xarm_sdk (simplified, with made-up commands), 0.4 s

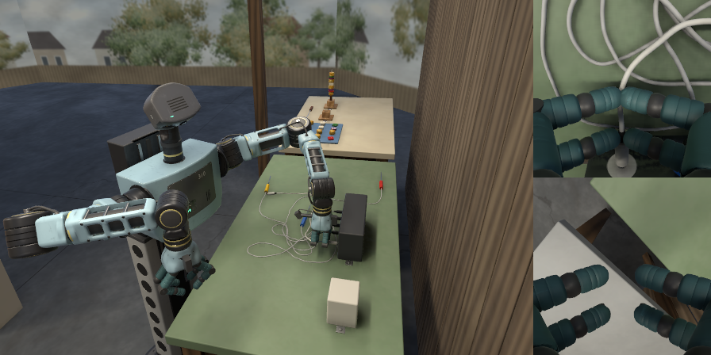R 370 -299 205, 0 -1 -100, 41 91 0, 18, tips 19 -17 109, 19 17 109, -19 17 109, -19 -17 109. L 461 220 26, 0 0 -100, -30 95 0, 0, tips 19 5 109, 19 -7 110, -19 -9 108, -19 9 108. Base. Camera 935 -742 853, -52 72 -47, 83 56 -5
right.set_servo_cartesian([370.0, -298.8, 205.1, -179.7, 0.1, 155.7])
right.set_gripper_position(135)
right.move_thumb(18.6, -17.0, 109.4)
right.move_index(18.6, 17.0, 109.3)
right.move_middle(-18.6, 17.3, 108.9)
right.move_ring(-18.6, -17.4, 109.0)
left.set_servo_cartesian([460.7, 219.9, 25.5, 179.9, 0.2, -162.5])
left.set_gripper_position(0)
left.move_thumb(18.6, 5.3, 109.5)
left.move_index(18.6, -7.3, 109.8)
left.move_middle(-18.6, -8.9, 107.6)
left.move_ring(-18.6, 8.8, 107.6)
base.move(0.0, 0.0, 0.0)

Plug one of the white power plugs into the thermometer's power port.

right.set_servo_cartesian([370.3, -298.7, 204.9, -179.7, 0.0, 155.7])
right.set_gripper_position(136)
right.move_thumb(18.6, -16.9, 109.4)
right.move_index(18.6, 16.9, 109.4)
right.move_middle(-18.6, 17.3, 109.1)
right.move_ring(-18.6, -17.8, 109.1)
left.set_servo_cartesian([471.0, 223.8, 25.3, 179.9, 0.0, -162.5])
left.move_thumb(18.6, 0.6, 105.6)
left.move_index(18.6, 0.1, 104.1)
left.move_middle(-18.6, -5.6, 105.1)
left.move_ring(-18.6, 5.4, 104.7)
base.move(0.0, -0.1, 0.0)
